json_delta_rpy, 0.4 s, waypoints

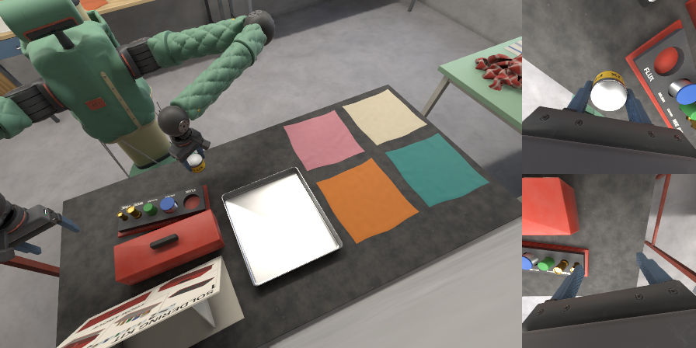R 730 -269 183, 0 0 -100, 0 -100 0, 93. L 662 168 96, -1 0 -100, 34 -94 -1, 57. Base. Camera 1252 117 805, -48 25 -84, 57 82 -8

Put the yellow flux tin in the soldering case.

{"right": {"position": {"x": -0.6, "y": -0.3, "z": 0.6}, "rotation": {"roll": 0.1, "pitch": -0.1, "yaw": 0.0}}, "left": {"position": {"x": 84.4, "y": -73.9, "z": -0.1}, "rotation": {"roll": -0.1, "pitch": -0.2, "yaw": 0.0}, "grip": 0.48}}
